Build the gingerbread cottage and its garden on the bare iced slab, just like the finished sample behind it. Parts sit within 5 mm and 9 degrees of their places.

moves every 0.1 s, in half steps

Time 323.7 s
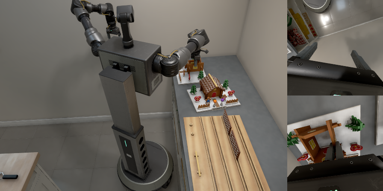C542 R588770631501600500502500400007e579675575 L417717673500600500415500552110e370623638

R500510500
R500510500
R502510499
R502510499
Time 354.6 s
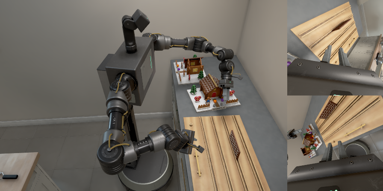C542 R543732408547577544474559424019e452674357 L611747493491572431428448454024e583696592

L509518425504546447500
L509520422503546446500
L510522420504544447500
L512534419505544445500
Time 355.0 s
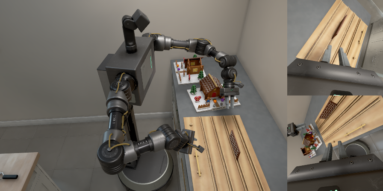C542 R543732408547577544474559424019e452674357 L613750479496576435406476477024e585693576

L512542423503540450500
L511558433502530463500
L511568447500518478500
L509576466501508490500
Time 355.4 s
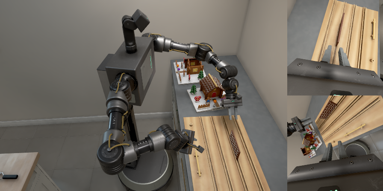C542 R543732408547577544474559424019e452674357 L615761463504577437400507502024e583694561

L507578481
L505568492
L504550500
L501526502
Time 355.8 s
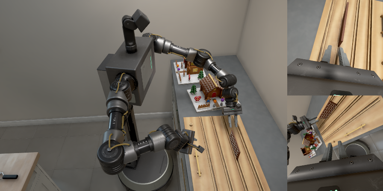C542 R543732408547577544474559424019e452674357 L616775461504578437400508504024e580701553

L501508502
hold
hold
L498500501
L492494498499500506500
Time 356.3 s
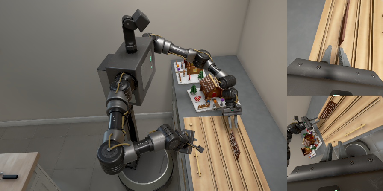C542 R543732408547577544474559424019e452674357 L617776461504578437400508503024e579702553

L484486498498500511500
L479482497498500511500
L479482497498500511500
hold
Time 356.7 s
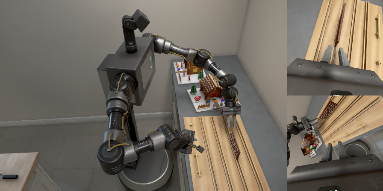C542 R543732408547577544474559424019e452674357 L613773460499577436400501503024e580701554

L494494499
hold
hold
hold
L501510490
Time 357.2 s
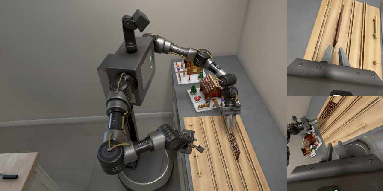C542 R543732408547577544474559424019e452674357 L612772460498577436400500503024e580701554

L499524479
L498538468
L498546463
L497540466
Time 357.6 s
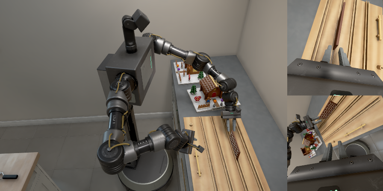C542 R543732408547577544474559424019e452674357 L612779455497576436400500504024e576704545

L498530475
L501514487
hold
hold
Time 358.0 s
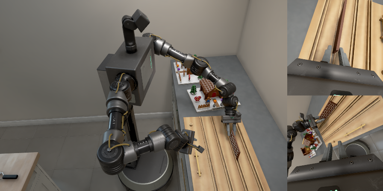C542 R543732408547577544474559424019e452674357 L612783451498577436400500503024e573705538

L500500500500500500493
L500500500
hold
L498500501500500500494
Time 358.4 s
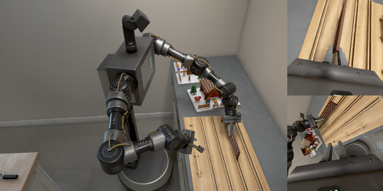C542 R543732408547577544474559424019e452674357 L612783451498577436400500503017e572705538

hold
L501500502500500500497
hold
L500500500500500500497
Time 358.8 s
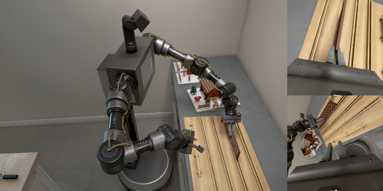C542 R543732408547577544474559424019e452674357 L612783451498577436400500504007e572705538

hold
hold
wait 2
L500482500
L499464503
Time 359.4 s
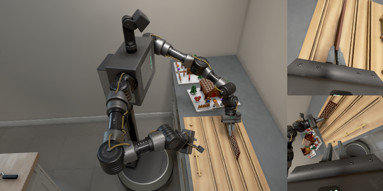C542 R543732408547577544474559424019e452674357 L612782451497577436400500503006e573705538

L501436513498498501500
L501420528496496505500
L503412553494488513500
L505416573491480520500
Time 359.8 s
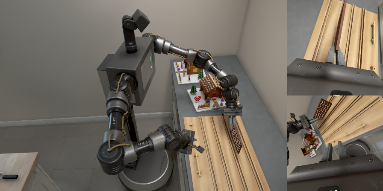C542 R543732408547577544474560424019e452674357 L612768456497575434400496500006e580699552

L506420589489472526500
L507420591485468531500
L506422589484468534500
L504422588486470533500
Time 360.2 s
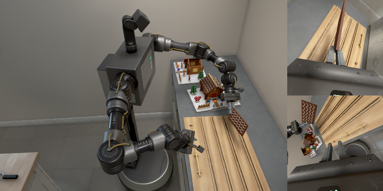C542 R543732408547577544474560424019e452674357 L614752474498569427405476480006e583698577

L504426583488472529500
L505432578489476524500
L503448560492484517500
L501464542495492510500
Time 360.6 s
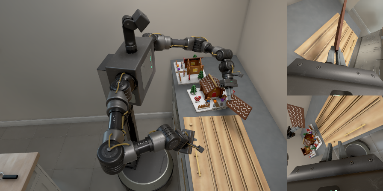C542 R543732408547577544474560424019e452674357 L614739489500563423414460467006e582697595

L501480521
hold
hold
hold
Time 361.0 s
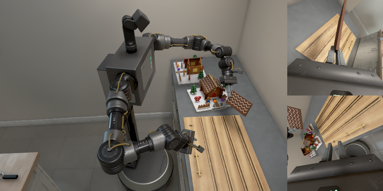C542 R543732408547577544474560424019e452674357 L615736491500563422416458467006e581696598

hold
B500500503
B500500511
B500500523
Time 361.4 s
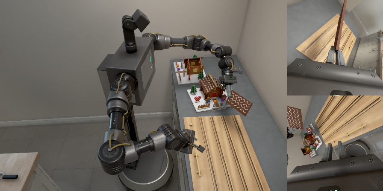C542 R545732409547577544475560424019e454674357 L615736493500563422416458466006e581696599

L500500504 B500500537
R503500505 L502500506498498501500 B500500548
B500500557
L500500504 B500500565
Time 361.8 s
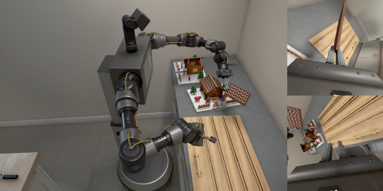C542 R559733422540577550485560421019e476674358 L617736514511562423422458455006e569696615

B500500572
L499498503 B500500575
R498498501 L498498501 B500500579
R499498503 B500500578
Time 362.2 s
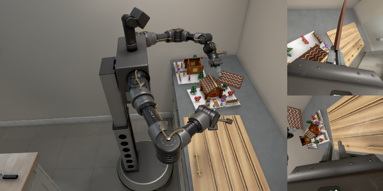C542 R578733447528577558503560420019e511674367 L614736550528562427434457438006e545696638

B500500577
B500500574
B500500567
B500500560
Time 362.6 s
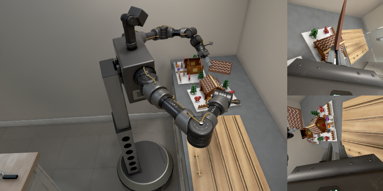C542 R590732475515577562520559422019e542674382 L604737584543562435448457426006e517696654

B500500551
R500500496 B500500541
L501498497 B500500528
R500500496 B500500515
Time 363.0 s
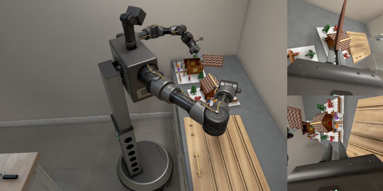C542 R595732492507577564530559425019e559674394 L594736602551562440458457420006e500696661

R498500494 L503498493
hold
hold
hold
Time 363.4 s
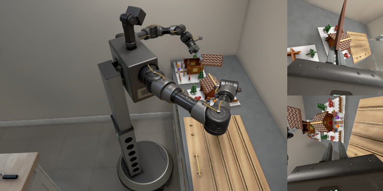C542 R595732493507577564530560426019e560674395 L594736602551562441459458419006e499696661

hold
L490506514497498499500
L480512525494494502500
L464522544485486507500
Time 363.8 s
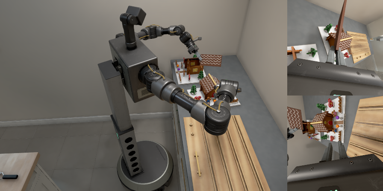C542 R595732493507577564530560426019e559674395 L592738605552562441460456419006e497697662

L454528561478478510500
L445540576471470514500
L441542581467466515500
L439542582465464516500
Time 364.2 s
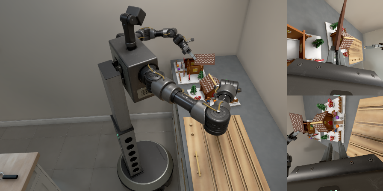C542 R595732493507577564530560426019e559674394 L582745618558556440480439423006e480705669

L439542582467466515500
L449546571473472513500
L458550556481480508500
L474548534491490504500
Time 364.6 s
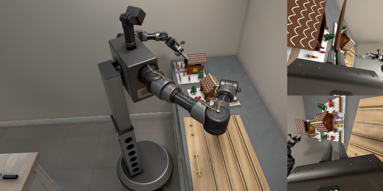C542 R595732493507577564530559426019e559674394 L573752631565550442499425434006e464710672

L488540515
L498524504
L500510500
hold
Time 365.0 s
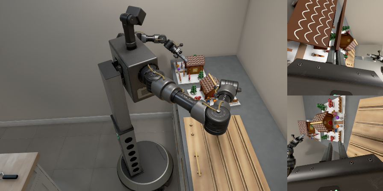C542 R595732493507577564530559426019e559674394 L570759635566549443501423436006e462712671

hold
hold
hold
hold
L501502497
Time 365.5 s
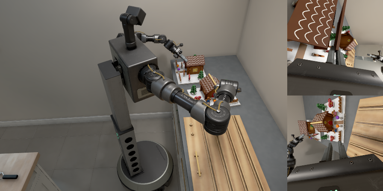C542 R595732493507577564530559426019e559674395 L570759635566549443502423436006e462712671

L501506497
L499510498
L500510500
L500510500
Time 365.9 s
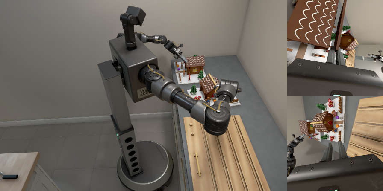C542 R595732493507577564530559426019e559674395 L570761634566549443502423436006e463713671

L500508500
L500508500
L500508500
L500510500
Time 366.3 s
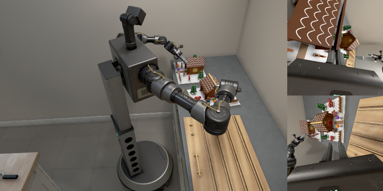C542 R595732493507577564530559426019e559674394 L570763634565549443502423436006e463714670

L498510501
L498510501
L500510500
L500510500
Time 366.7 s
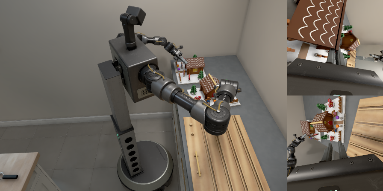C542 R595732493507577564530559426019e559674394 L570765635566549443502423436006e463715670

L499508498
hold
L498504501498500501500
hold
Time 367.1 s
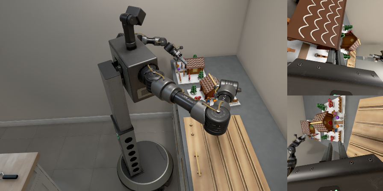C542 R595732493507577564530559426019e559674394 L570766634566549443501423436006e463715669

hold
L500500500500500500500
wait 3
L500500500500500500513
hold
hold
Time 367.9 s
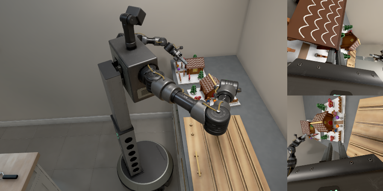C542 R595732493507577564530559426019e559674394 L570766634566549443501423436007e463715669

hold
hold
L491494508
L479486519
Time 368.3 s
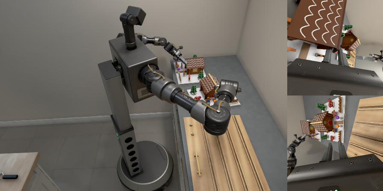C542 R595732493507577564530559426019e559674394 L569765635566549442501423436019e463715670

L468472528
L466456529
L477434520
L492416503
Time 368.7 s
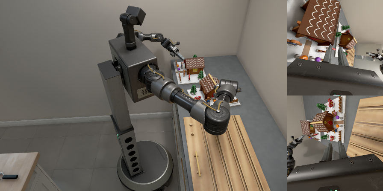C542 R595732493507577564531559426019e559674395 L564755640566549443501423436019e456709673

L507420478506506506500
L518438455517510511507
L528468429531520518500
L531492416542528525500
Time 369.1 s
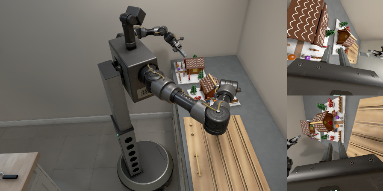C542 R595732493507577564530559426019e559674395 L568745630556562445501433426026e464703675

L533502412549532528500
L533504414549530528500
L525502429539524523500
L518500448524516515500e586458461
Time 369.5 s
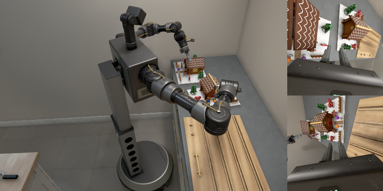C542 R595733493507577564530560426019e559674395 L574746614534584458495457410026e492693667

L509500473512506507500e544474479
L502500492e515488493
L497502502500500500500
L498500501
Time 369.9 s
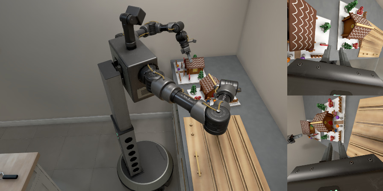C542 R595732493507577564531559426019e560674395 L574746612532586460494460409026e497690664

hold
hold
hold
L501500497
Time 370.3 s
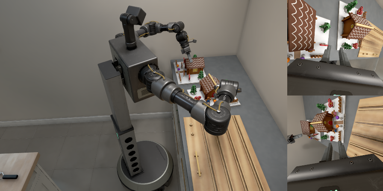C542 R595732493507577564530560426019e559674395 L574746612532586460494460409026e497690664

hold
L500500500
hold
hold
B500500499
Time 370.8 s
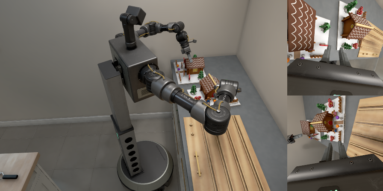C542 R595732493507577564530559426019e559674394 L575746612532586460494460409026e497690664

B500500494
B500500487
B500500478
R500500496 B500500470
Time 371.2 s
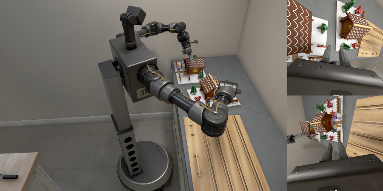C542 R594732488509577564528559424019e555674391 L578746608531586459491459409026e502690662

L501498494 B500500462
B500500455
B500500449
L500500500 B500500442
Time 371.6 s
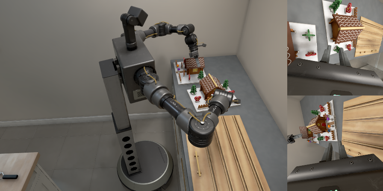C542 R589732470517577562518559422019e538674379 L588746591525586455479460411026e520690655

R499500498 B500500436
L501500497 B500500430
B500500428
B500500424
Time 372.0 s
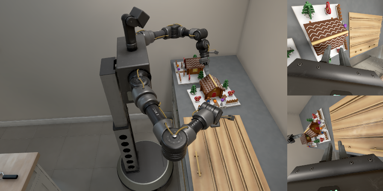C542 R576732445529577557502559420019e508674366 L600746563516586451462460417026e546690639

B500500419
B500500417
B500500416
B500500415
